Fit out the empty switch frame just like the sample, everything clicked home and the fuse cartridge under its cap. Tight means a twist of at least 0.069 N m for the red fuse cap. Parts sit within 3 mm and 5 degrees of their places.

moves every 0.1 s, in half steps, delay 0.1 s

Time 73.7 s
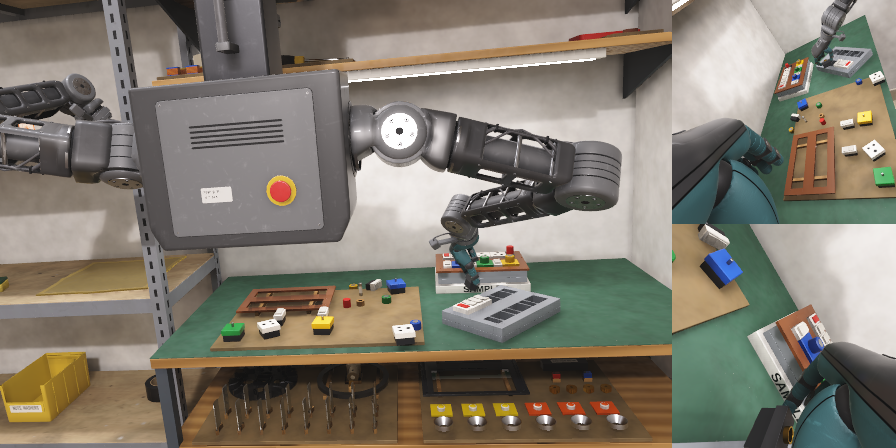C512 R578609586537593506489498599025t515520624i515574625m507545562r490543556e605534483 L379528577499600500408499461096t515512623i521394624m504394625r487393622e326493487

R543496511507468481500
R542498509507468481500
R542498509507468481500t501518496
R545498509509468482500
R545498509510468484500
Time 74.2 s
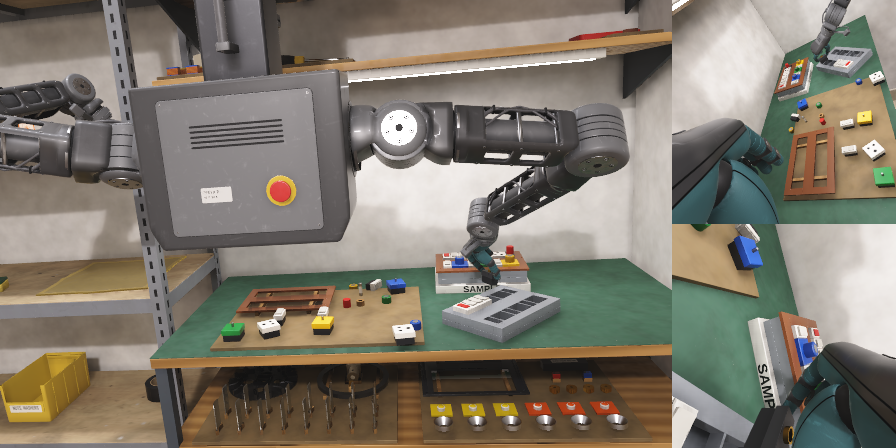C512 R590608589549584523460498592025t515520624i515574625m507545562r490543556e608520485 L379528577499600500408499461096t515512623i521394624m504394625r487393622e326493487

R545500509513468484500
R541506507511470485500
R527522504507480489500
R510536502503490495500
R500528500
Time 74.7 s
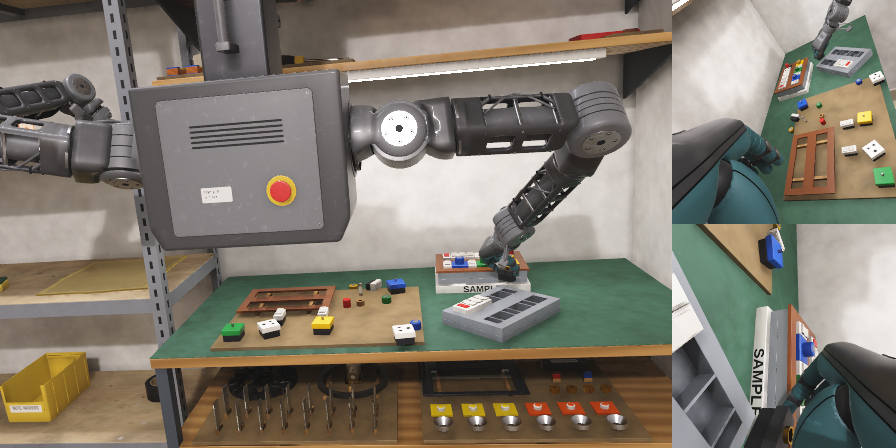C512 R601609592551574543437498578025t515519624i515574625m507545562r490543556e608514487 L379528577499600500408499461096t515512623i521394624m504394625r487393622e326493487

hold
hold
hold
R500508497496500501500
R503512495494500502500
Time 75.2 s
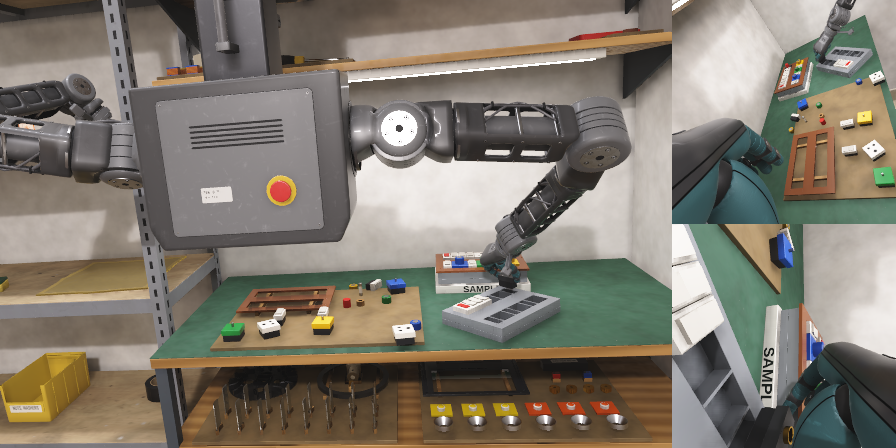C512 R601613592551574544436498577025t515519624i515574625m507545562r490543556e608519485 L379528577499600500408499461096t515512623i521394624m504394625r487393622e326493487

R503512497
R502510499498500501500
R500512500
R500512500
R499516498
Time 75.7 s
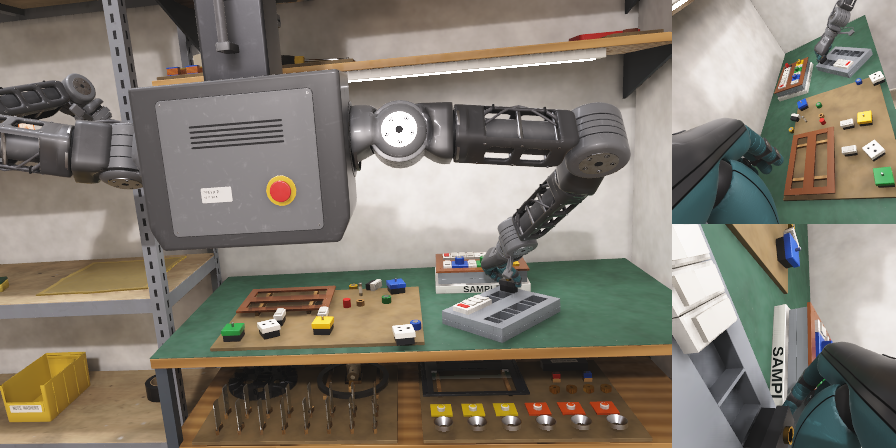C512 R601616591550576542436499577025t515519624i515574625m507545562r490543556e607522484 L379528577499600500408499461096t515512623i521394624m504394625r487393622e326493487

R500520497
R500516497
hold
hold
R499514496t503520496i503481495
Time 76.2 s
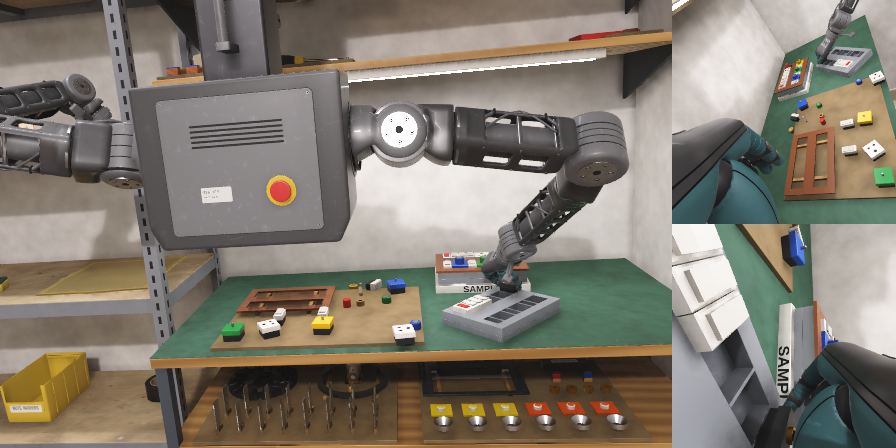C512 R601618591550575542436499577025t513520624i514574625m507545562r490543556e607525484 L379528577499600500408499461096t515512623i521394624m504394625r487393622e326493487

R499518496t503515497i503485497
R500508497t501505500i501495500
R500498500t501499500i500501500
R500498500t501497500i500503500
R500496500t501495500i500505500
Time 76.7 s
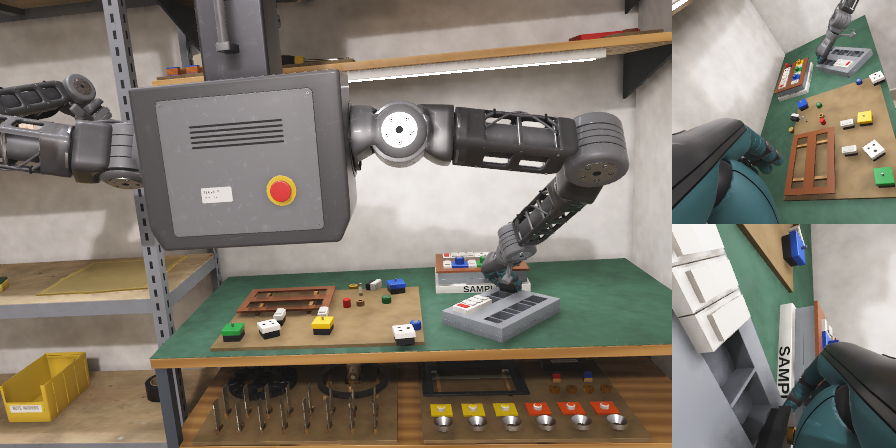C512 R601618591550575542436499577026t512519624i514575626m507545562r490543556e607525484 L379529577499600500408499461096t515512623i521394624m504394625r487393622e326493487

R500488500t502493500i501506500m500499505r500498504
R501480502t502496500i501504500m500499506r500499505
R501478502m500500506r500500507
R500482500m500500506r500499506
R502488499495500504500m500499505r500499505
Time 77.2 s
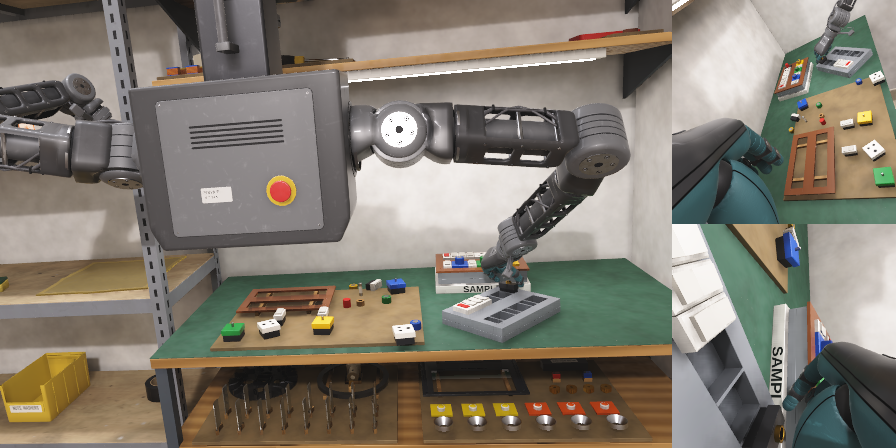C512 R601614591550576542436499577035t514513624i515581625m507545569r490542562e608519485 L379528577499600500408499461096t515512623i521394624m504394625r487393622e326493487

R503494500494500508500m500499504
R503496500492500509500m500499503
R501498502491500511500
R501496502491500511500
R501496502491500511500t500506500i500494500
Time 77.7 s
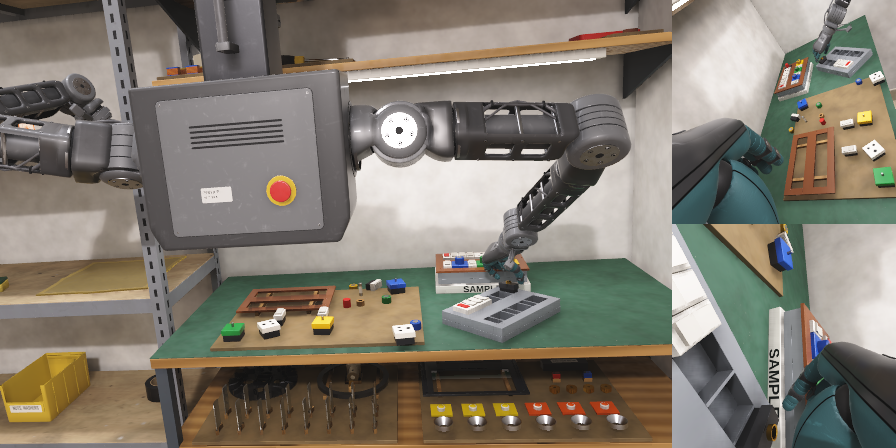C512 R601613591545581538436500577035t515512624i515581625m507543574r490541565e608518486 L379528577499600500408499461096t515512623i521394624m504394625r487393622e326493487

R501498502492500509500t500512500i500488500
R501498502492500509500t500512500i500488500
R501498502491500511500t500510500i500488500
R501498502491500511500t500509500i500495500
R501498502491500511500t500502500i500495500
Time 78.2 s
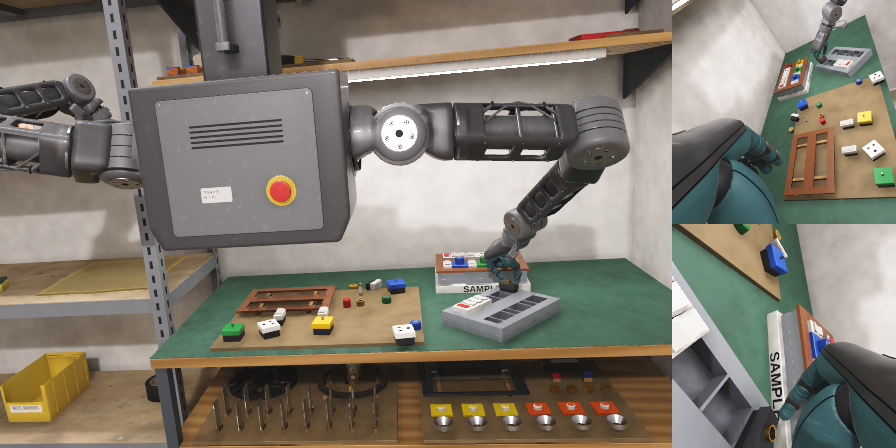C512 R602613592536588530436500577015t515525624i515567626m507543574r490541565e608519486 L379528577499600500408499461096t515512623i521394624m504394625r487393622e326493487

R501498502489500512500t500502500i500497500
R503498503483500520500
R502498506478500527500t502511497i502488496m500500498r500500499
R504498507475498529500t500501500i500498500m499500500r500500501
R502500506473498531500t501508498i501491497m500500498r500500499
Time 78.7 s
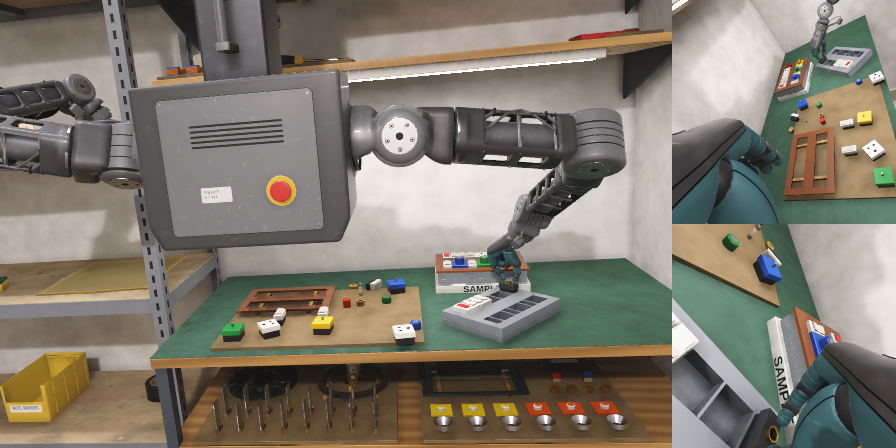C512 R602612592521596517436500577003t515533623i516558624m507543574r490541565e607527487 L379528577499600500408499461096t515512623i521394624m504394625r487393622e326493487

R504500505473500531500t499495502i499506502m499500500r500499500
R504504505477500525500t499498501m500500501r500500501
R501512502486500514500
R499520498t500499500r500500501
R500524494
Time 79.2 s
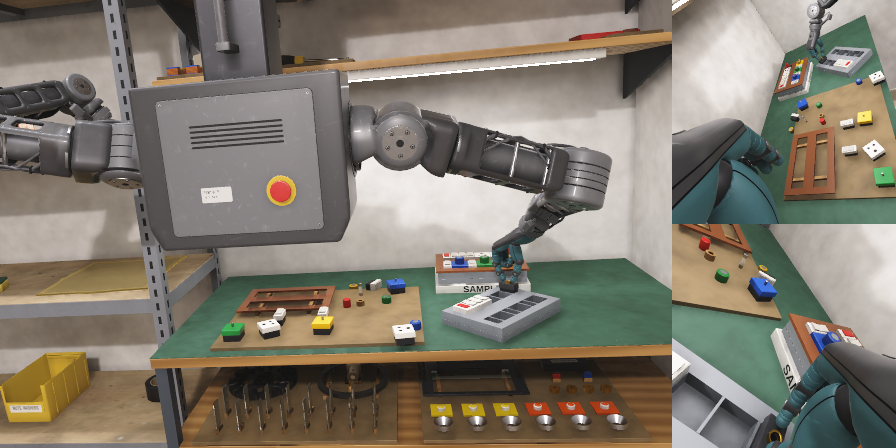C512 R602613592500600500435500576007t515531624i515562625m506543574r490540566e604539492 L379528577499600500408499461096t515512623i521394624m504394625r487393622e326493487

R499532490
R500538484
R500544479
R499544477
R499550474t500501500i500499500
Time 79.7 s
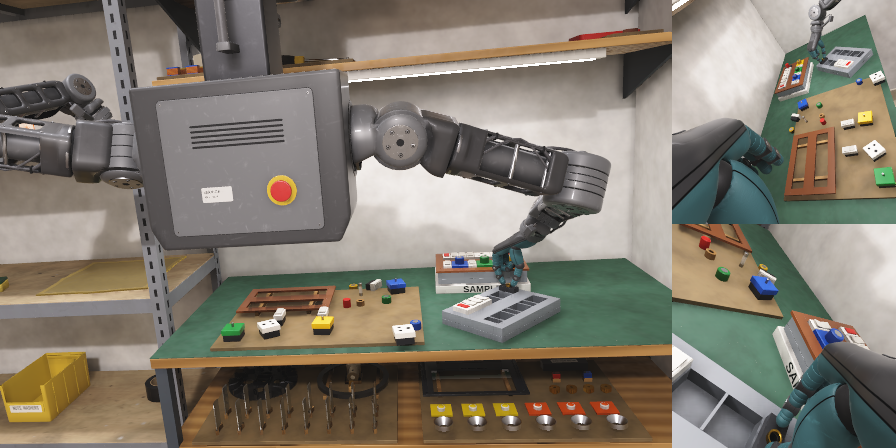C512 R602615592499600501436498577007t516531624i516562625m506543575r490540566e603540492 L379528577499600500408499461096t515512623i521394624m504394625r487393622e326493487

Rt500505499i501494498m500500498r500500498
Rt500510498i501488497m500500497r500500497
Rt501516495i503481494m500500497
R496550477t502524491i504474490m500500497r500500497
R499546477t502520492
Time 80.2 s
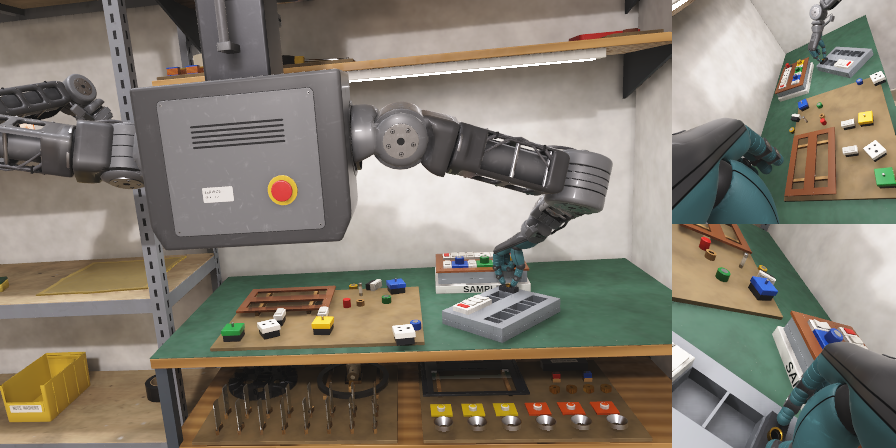C512 R602616592498600502436497577002t515536623i515563625m506543572r490540564e603540491 L379529577499600500408499461096t515512623i521394624m504394625r487393622e326493487

R495530485t501506498i502489496m500500499r500500499
R494516492t499493502i499504501m500500502r500500503
R496502498t499486504i498511503r500500504
R496488501t499484504i498513503m500500502
R498470504t500484504i499512503m500500502
